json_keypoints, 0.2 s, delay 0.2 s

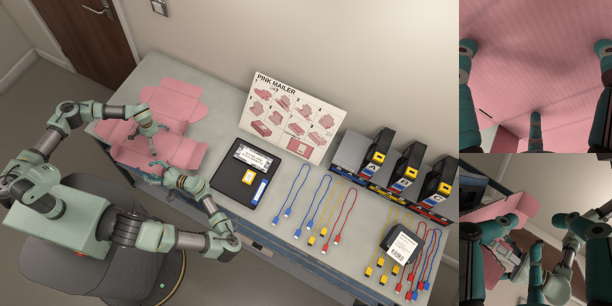R 331 -110 83, 6 97 -22, 1 22 98, 48, tips 0 -33 146, 28 16 147, -28 16 147. L 517 -31 14, 0 0 -100, 7 100 0, 142, tips 0 83 146, 72 -41 146, -71 -41 146. Base. Camera -84 -607 1492, 39 13 -91, 30 -95 0
{"right": {"points": [323.6, -227.0, 108.9, 330.2, -117.6, 49.2, 331.0, -102.6, 115.9], "thumb": [0.0, -32.7, 146.3], "index": [27.5, 16.1, 146.6], "middle": [-27.7, 16.1, 146.6]}, "left": {"points": [516.4, -30.7, 134.2, 522.0, 49.9, 14.0, 511.4, -111.8, 14.4], "thumb": [0.0, 83.3, 146.0], "index": [71.9, -40.9, 146.2], "middle": [-71.2, -41.0, 146.5]}, "base": [0.0, 0.0, 0.000]}

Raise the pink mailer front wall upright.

{"right": {"points": [356.6, -228.5, 128.0, 363.0, -119.2, 68.0, 363.9, -104.1, 135.1], "thumb": [0.0, -32.6, 146.7], "index": [27.8, 16.4, 146.7], "middle": [-28.0, 16.4, 146.7]}, "left": {"points": [516.7, -30.0, 124.2, 522.0, 50.7, 4.1, 511.2, -111.1, 4.3], "thumb": [0.0, 81.7, 146.8], "index": [71.1, -41.0, 146.5], "middle": [-71.1, -41.0, 146.5]}}
